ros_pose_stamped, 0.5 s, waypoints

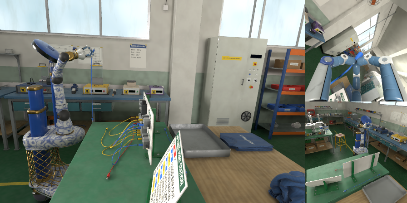R 349 -31 647, 73 66 18, 51 -70 50, 5, tips 0 -10 133, 9 5 131, -8 6 133. Base. Camera 664 -1736 647, 13 96 -24, 99 -12 4
pose: {position: {x: 0.3488, y: -0.0305, z: 0.6471}, orientation: {x: -0.516, y: -0.376, z: -0.766, w: 0.077}}
gripper: {position: 0.0047}
thumb: {thumb_x: 0.0000, thumb_y: -0.0103, thumb_z: 0.1328}
index: {index_x: 0.0089, index_y: 0.0052, index_z: 0.1308}
middle: {middle_x: -0.0084, middle_y: 0.0061, middle_z: 0.1332}
base: {forward: 0.0000, left: 0.0000, turn_left: 0.000}

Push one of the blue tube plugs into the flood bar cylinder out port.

pose: {position: {x: 0.3486, y: -0.0313, z: 0.6472}, orientation: {x: -0.516, y: -0.376, z: -0.766, w: 0.077}}
gripper: {position: 0.0000}
thumb: {thumb_x: 0.0000, thumb_y: -0.0078, thumb_z: 0.1311}
index: {index_x: 0.0090, index_y: 0.0049, index_z: 0.1306}
middle: {middle_x: -0.0054, middle_y: 0.0033, middle_z: 0.1309}
base: {forward: 0.0025, left: -0.0218, turn_left: 0.017}
